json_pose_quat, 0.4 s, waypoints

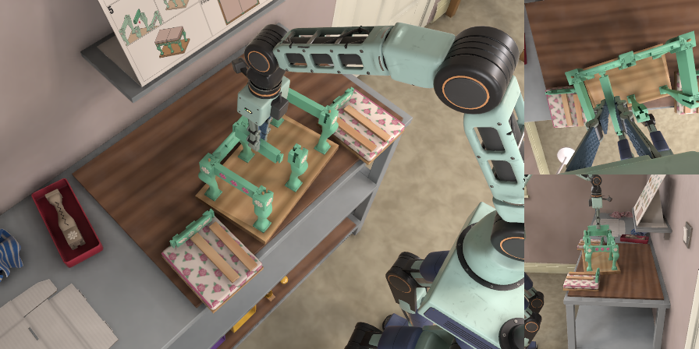R 572 59 1027, 6 1 -100, -4 -100 -1, 14. Base. Camera 204 609 1966, 28 -44 -85, -82 -57 2
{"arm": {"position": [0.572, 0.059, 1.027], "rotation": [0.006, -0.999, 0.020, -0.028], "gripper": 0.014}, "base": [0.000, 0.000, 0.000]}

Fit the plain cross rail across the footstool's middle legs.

{"arm": {"position": [0.578, -0.004, 1.020], "rotation": [0.001, -0.999, 0.013, -0.032], "gripper": 0.000}}
